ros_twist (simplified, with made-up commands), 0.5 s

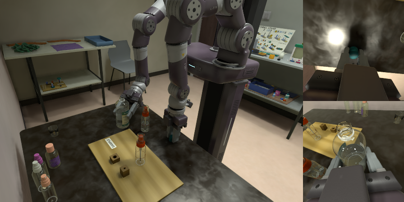R 472 25 65, 69 59 -42, 66 -75 1, 61. L 304 206 19, 1 0 -100, 14 -99 0, 25. Base. Camera 673 730 537, -39 -79 -48, -91 42 4

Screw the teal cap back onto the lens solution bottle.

right_twist: {linear: {x: 0.000, y: 0.000, z: 0.000}, angular: {x: 0.00, y: 0.00, z: 0.00}}
right_gripper: {position: 0.054}
left_twist: {linear: {x: 0.006, y: -0.009, z: 0.089}, angular: {x: -0.01, y: -0.02, z: 0.13}}
left_gripper: {position: 0.018}
cmd_vel: {linear: {x: 0.000, y: 0.000}, angular: {z: 0.000}}
